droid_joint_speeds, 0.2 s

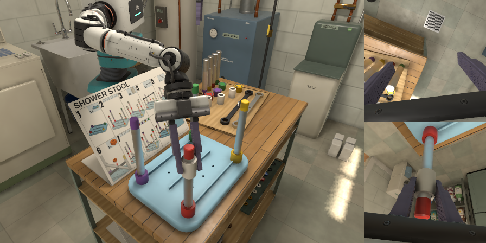R joints 99 70 -109 51 70 -62 57, 504 -783 210, 21 -53 -82, 93 37 0, 36. L joints -30 130 42 103 123 -86 36, 420 308 341, 0 0 -100, 0 100 0, 128. Torso joints 392. Base. Camera 552 -1199 618, -13 82 -55, 99 15 0

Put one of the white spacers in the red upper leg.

[-0.48, -0.08, 0.01, -0.12, 0.09, 0.40, 0.16, 0.79, 0.00, 0.00, 0.00, 0.00, 0.00, 0.00, 0.00, 0.00, 0.000, 0.000, 0.000, 0.00]
